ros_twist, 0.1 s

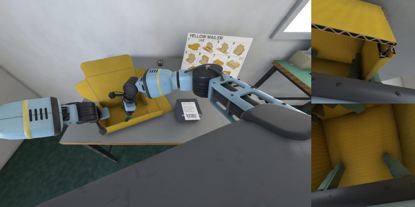R 535 22 17, 0 38 -92, 100 1 0, 88. L 549 143 26, 46 2 -89, -1 100 2, 13. Base. Head -21 52. Camera 162 -27 540, 57 -22 -79, -36 -93 0

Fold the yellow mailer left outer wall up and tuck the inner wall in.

right_twist: {linear: {x: 0.000, y: 0.000, z: 0.000}, angular: {x: 0.00, y: 0.00, z: 0.00}}
right_gripper: {position: 0.088}
left_twist: {linear: {x: -0.009, y: 0.000, z: -0.012}, angular: {x: 0.00, y: 0.00, z: 0.00}}
left_gripper: {position: 0.012}
cmd_vel: {linear: {x: 0.000, y: 0.000}, angular: {z: 0.00}}
head: {pan: 0.00, tilt: 0.00}
